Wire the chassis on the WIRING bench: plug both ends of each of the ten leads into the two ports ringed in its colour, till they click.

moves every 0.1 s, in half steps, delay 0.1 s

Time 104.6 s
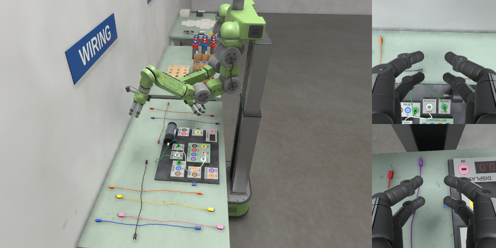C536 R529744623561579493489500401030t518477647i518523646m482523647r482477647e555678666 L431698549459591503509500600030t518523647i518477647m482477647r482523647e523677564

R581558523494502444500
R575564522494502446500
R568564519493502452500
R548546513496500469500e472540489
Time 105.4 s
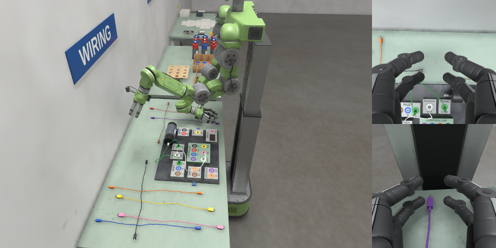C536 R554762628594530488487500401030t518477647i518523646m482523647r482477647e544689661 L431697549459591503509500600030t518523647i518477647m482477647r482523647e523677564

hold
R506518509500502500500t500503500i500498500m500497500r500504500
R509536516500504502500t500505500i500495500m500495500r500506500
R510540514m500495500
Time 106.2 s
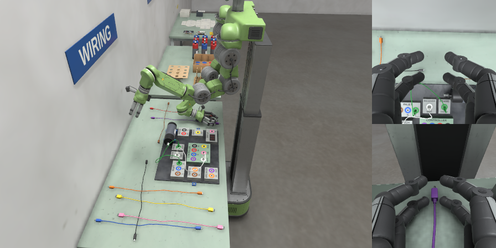C536 R555771631594531486486500401015t518484646i518515645m482514646r482486646e544695662 L431697549459591503509500600030t518523647i518477647m482477647r482523647e523677564

R502502500500500500500t500497501i500504502m500505502r500494502
R502502500t500494503i500508504m500508503r500491503
Rm500509504r500491504
Rm500510504r500490504
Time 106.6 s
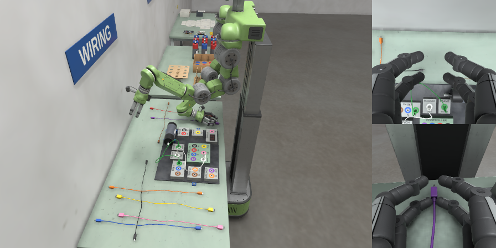C536 R555772631594531486485500401014t518484646i518515646m482511644r482489644e543696661 L431697549459591503509500600030t518523647i518477647m482477647r482523647e523677564

Rt500503500i500497500m500502502r500498502
Rt500505500i500496500m500498501r500502501
Rt500505500i500495500
Rt500505500i500496500m500497501r500503501
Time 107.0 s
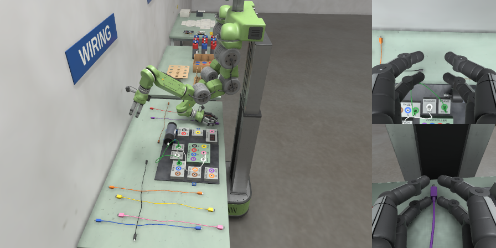C536 R555772631594531486485500401009t518488646i518513646m482512646r482488646e543696661 L431698549459591503509500600030t518523647i518477647m482477647r482523647e523677564

Rt500505500i500495500m500496500r500504500
Rt500505500i500495500m500495500r500505500
Rt500504500i500495500m500494500r500506500
Rt500503500i500496500m500494499r500506499
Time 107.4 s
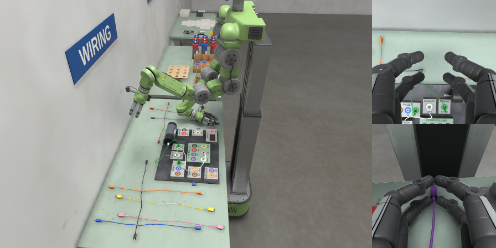C536 R554771631594531486485500401000t518494647i518508647m482511647r482489647e543696661 L431698549459591503509500600030t518523647i518477647m482477647r482523647e523677564

Rt500503499i500496498m500495498r500505498
Rt500504498i500494497m500493497r500507497
Rt500505498i500493497m500492497r500508497
Rt500508496i500489495m500488495r500513495
Rt500523486i500467479m500466479r500534479
R506500503t500535473i500453458m500452458r500548458
R506494503t500538468i500450450m500449450r500551450
R504482503t500537469r500551451
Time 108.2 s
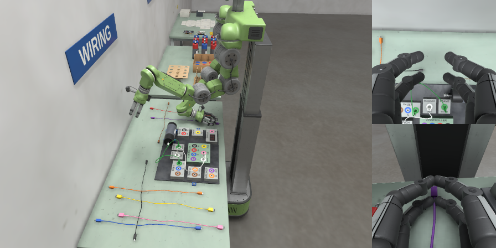C536 R555771631594531486485500401000t518496646i518505646m482508647r482492646e543696662 L431698549459591503509500600030t518523647i518477647m482477647r482523647e523677564

R502466500i500450451
R502460498500502502500t500536470
R499468496499506504500
R494472491501512506500
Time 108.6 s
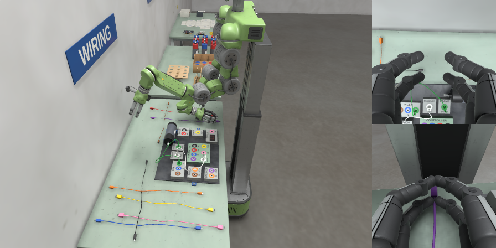C536 R555766631594532486485500401000t518497645i518506646m482508646r482492646e546691663 L431697549459591503509500600030t518523647i518477647m482477647r482523647e523677564

R489466484502520509500
R482450476504530513500e550474526
R472428464507542520500
R466410455508550522500
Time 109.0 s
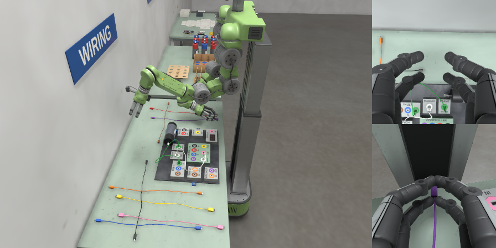C536 R552758627588539473471500404000t518497645i518506646m482508646r482492646e553686667 L431697549459591503509500600030t518523647i518477647m482477647r482523647e523677564

R458400452509552518500e572466528
R450394450508552512500e565490522 Le498500500
R444392451507550507500
R439392454504544503500
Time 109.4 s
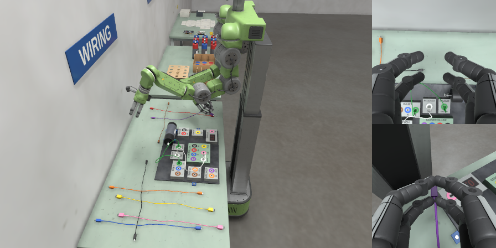C536 R542738616566553447438500422000t518497645i518506646m482508646r482492646e569679673 L432697549459591503509500600030t518523647i518477647m482477647r482523647e523677564

R434392459500540500500
R431394465496536497500
R428396472493530495500
R425398478489522494500
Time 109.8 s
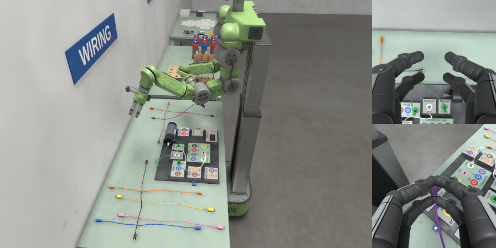C536 R527715607547555431417500444000t518497645i518506646m482508646r482492646e571674673 L431697549459591503509500600030t518523647i518477647m482477647r482523647e523676564

R420400481485516493500
R417404487483510491500
R412404490481506490500
R410406494481504492500
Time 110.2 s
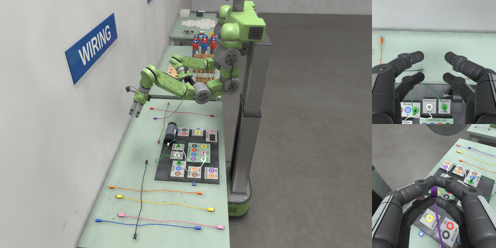C536 R510693602540545421411500455000t518497645i518506646m482508647r482492646e559675670 L431697549459591503509501600030t518523647i518477647m482477647r482523647e523676564

R409406495485504493500
R409408499489506496500
R409410499490508498500
R407410499494514499500
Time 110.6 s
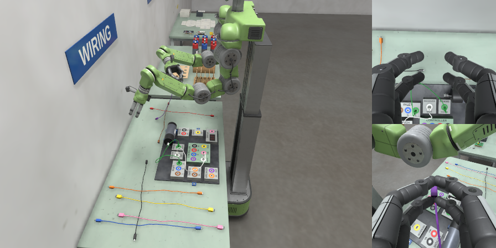C536 R489673601541534415410501457000t518497645i518506646m482508647r482492646e539668667 L431697549459591503509501600030t518523647i518477647m482477647r482523647e523677564

R407410499496518499500
R418420501498520500500
R445444502500518502500
R469470500500512502500
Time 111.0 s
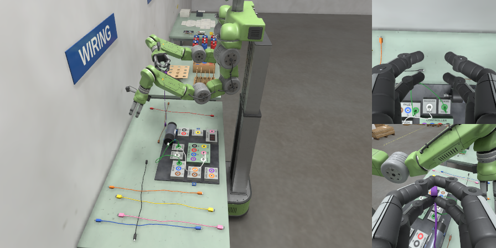C536 R469654601532531410406501467000t518497645i518506646m482508647r482492646e522659666 L431697549459591503509501600030t518523647i518477647m482477647r482523647e523677564

R490488500
hold
R504500503500502500500
hold
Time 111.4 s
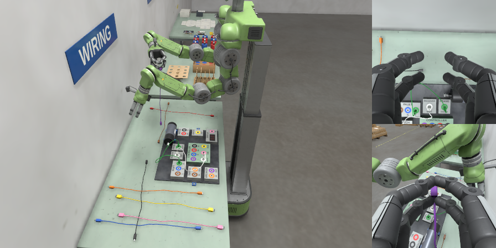C536 R465650600527531409404500471000t518497645i518506646m482508647r482492646e520657666 L431697549459591503509500600030t518523647i518477647m482477647r482523647e523677564

hold
hold
hold
R504498501 B500502500
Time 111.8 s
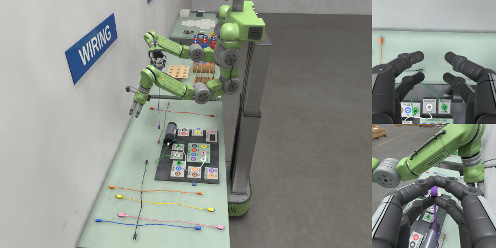C536 R465650600527531409404500472000t518497645i518506646m482508647r482492646e520657666 L431697549459591503509500600030t518523647i518477647m482477647r482523647e523676564

B499503500
B498504500
B497506500
B497507500
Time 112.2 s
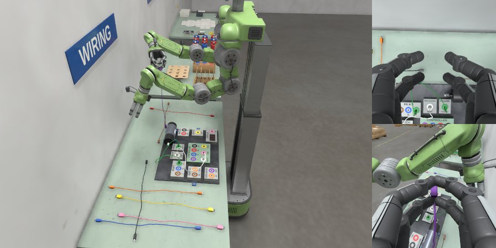C536 R465650600527531409404500472000t518497645i518506646m482508647r482492646e521657665 L431697549459591503509501600030t518523647i518477647m482477647r482523647e523677563

B497508500
B497508500
B497509500
B496510500
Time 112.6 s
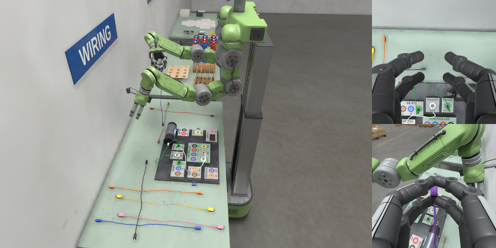C536 R466650596527531409404500472000t518497645i518506646m482508647r482492646e522657662 L433697545459591503509500600030t518523647i518477647m482477647r482523647e524677560

B496510500
B496510500
B496509500
B496509500
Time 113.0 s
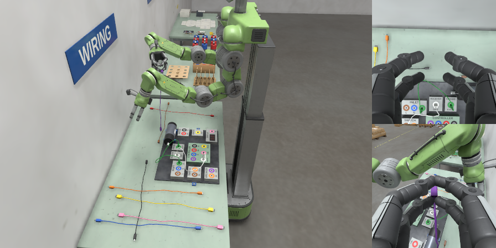C536 R467650592527531409404500472000t518497645i518506646m482508647r482492646e523657657 L434697541459591503509500600030t518523647i518477647m482477647r482523647e526677556

B497508500
B498507500
B498505500
B498504500
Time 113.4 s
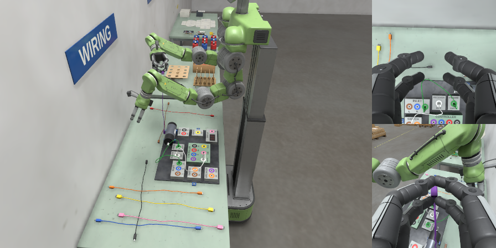C536 R469650588527531409404500472000t518497645i518506646m482508647r482492646e524657654 L435697537459591503509500600030t518523647i518477647m482477647r482523647e527676552

B499503500
hold
B500501500
B499502500
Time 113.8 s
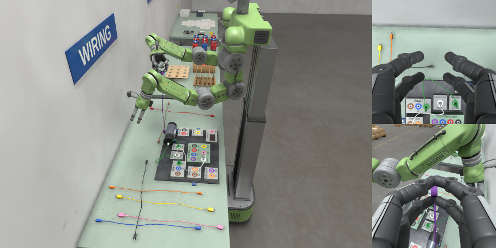C536 R469650587527531409404500472000t518497645i518506646m482508647r482492646e524657652 L435697535459591503509500600030t518523647i518477647m482477647r482523647e527676551

B499503500
B498504500
B498505500
B497507500
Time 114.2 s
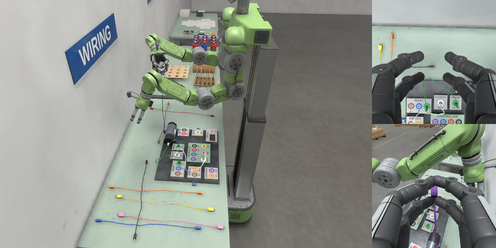C536 R469650586527531409404500472000t518497645i518506646m482508647r482492646e525657651 L436697535459591503509501600030t518523647i518477647m482477647r482523647e527677550

B497508500
B496509500
B496509500
B496509500
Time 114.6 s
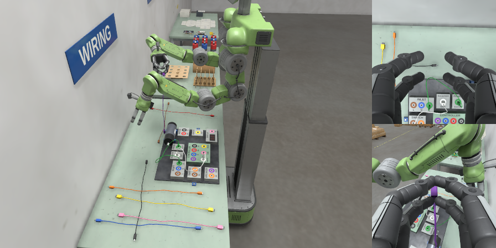C536 R470650582527531409404500472000t518497645i518506646m482508647r482492646e526657648 L437697531459591503509500600030t518523647i518477647m482477647r482523647e528677546

B497510500
B497510500
B496509500
B496508500
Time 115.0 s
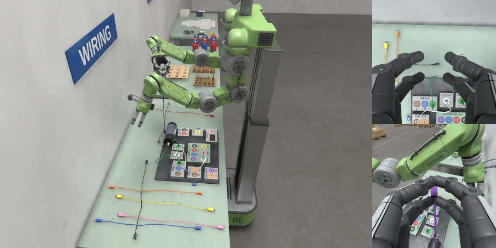C536 R471650578527531409404500472000t518497645i518506646m482508647r482492646e527657644 L438697527459591503509500600030t518523647i518477647m482477647r482523647e529676542

B497508500
B498507500
B498506500
B498505500
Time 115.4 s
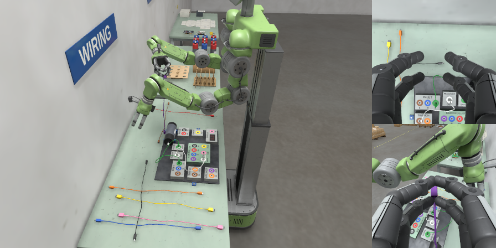C536 R473650574527531409404500472000t518497645i518506646m482508647r482492646e528657640 L439697523459591503509500600030t518523647i518477647m482477647r482523647e531676538

B498504500
hold
hold
B500501500
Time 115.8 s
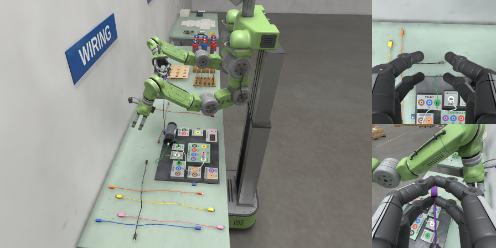C536 R473650572527531409404500472000t518497645i518506646m482508647r482492646e528657638 L439698521459591503509500600030t518523647i518477647m482477647r482523647e531677537

B499503500
B498504500
B498505500
B498507500
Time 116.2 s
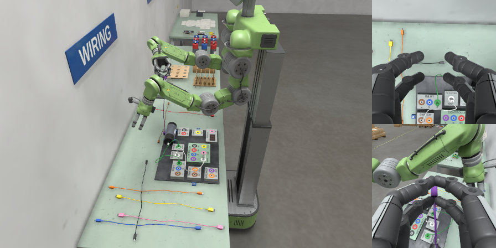C536 R473650572527531409404500472000t518497645i518506646m482508647r482492646e529657637 L440697521459591503509501600030t518523647i518477647m482477647r482523647e531677536

B497508500
B496509500
B496509500
B496509500
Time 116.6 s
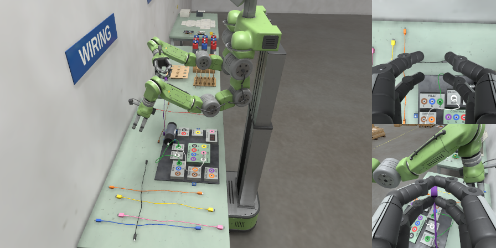C536 R474650568527531409404500472000t518497645i518506646m482508647r482492646e530657634 L441697517459591503509500600030t518523647i518477647m482477647r482523647e532677532

B496509500
B496510500
B497510500
B497509500
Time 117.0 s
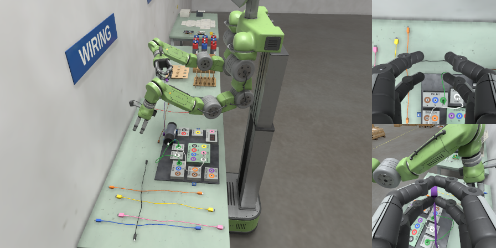C536 R476650564527531409404500472000t518497645i518506646m482508647r482492646e531657630 L442697513459591503509500600030t518523647i518477647m482477647r482523647e534676528

B497508500
B497507500
B498506500
B498504500
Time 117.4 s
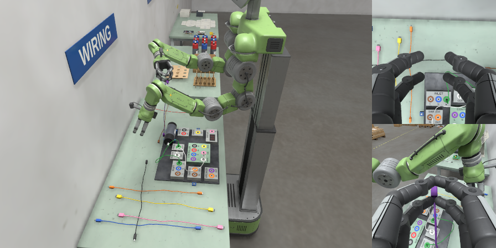C536 R476650560527531409404500472000t518497645i518506646m482508647r482492646e532657626 L443698509459591503509500600030t518523647i518477647m482477647r482523647e535676525

B499503500
hold
B500501500
B499501500
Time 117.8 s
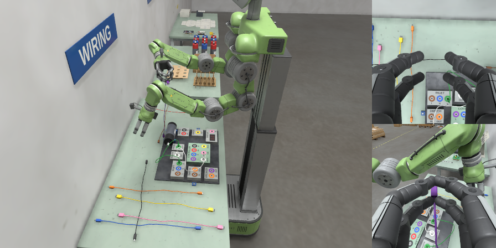C536 R477650559527531409404500472000t518497645i518506646m482508647r482492646e532657625 L444697508459591503509500600030t518523647i518477647m482477647r482523647e535676523

B499503500
B498504500
B498506500
B497507500
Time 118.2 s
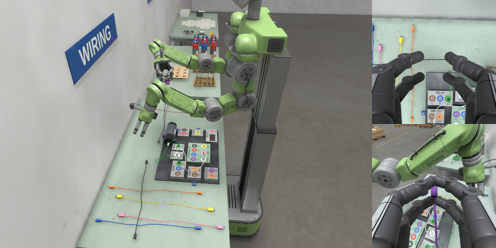C536 R477650558527531409404500472000t518497645i518506646m482508647r482492646e533657624 L444697507459591503509501600030t518523647i518477647m482477647r482523647e535677522

B497508500
B497508500
B497509500
B496509500
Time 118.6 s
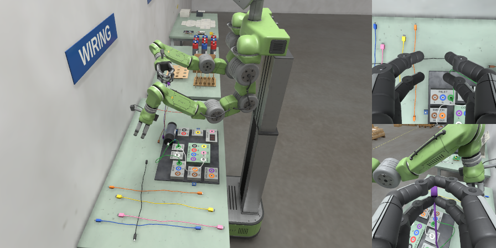C536 R478650555527531409404500472000t518497645i518506646m482508647r482492646e534657620 L445697503459591503509500600030t518523647i518477647m482477647r482523647e536677519

B496509500
B496510500
B496510500
B496509500
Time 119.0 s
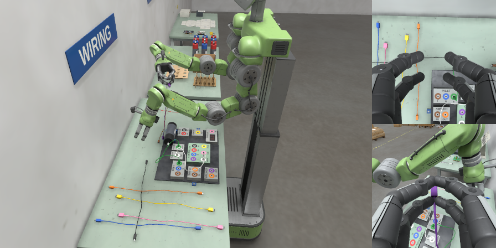C536 R479650551527531409404500472000t518497645i518506646m482508647r482492646e535657616 L446697500459591503509500600030t518523647i518477647m482477647r482523647e538677515

B497508500
B497507500
B498506500
B498505500
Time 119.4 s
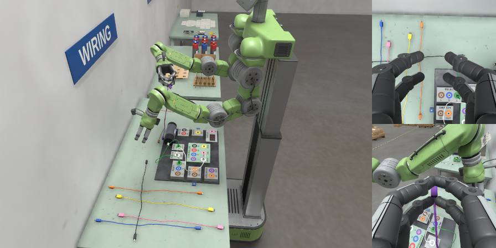C536 R481650546527531409404500472000t518497645i518506646m482508647r482492646e536657613 L447697495459591503509500600030t518523647i518477647m482477647r482523647e539676511

B498504500
B499503500
hold
hold
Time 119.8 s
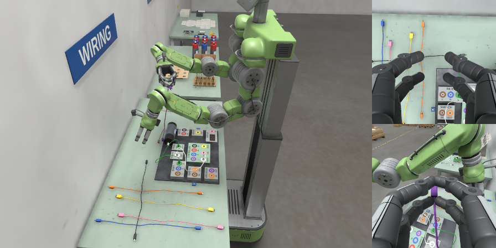C536 R481650545527531409404500472000t518497645i518506646m482508647r482492646e537657611 L448697494459591503509500600030t518523647i518477647m482477647r482523647e539677509

B499502500
B498504500
B498505500
B498506500
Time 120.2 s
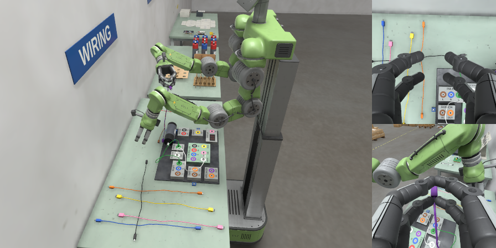C536 R481650545527531409404500472000t518497645i518506646m482508647r482492646e537657610 L448697493459591503509501600030t518523647i518477647m482477647r482523647e540677508

B497507500
B496508500
B496509500
B497509500
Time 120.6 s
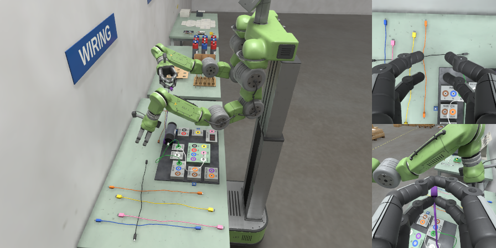C536 R482650541527531409404500472000t518497645i518506646m482508647r482492646e538657607 L449697490459591503509500600030t518523647i518477647m482477647r482523647e541677505

B497509500
B496510500
B496510500
B496509500
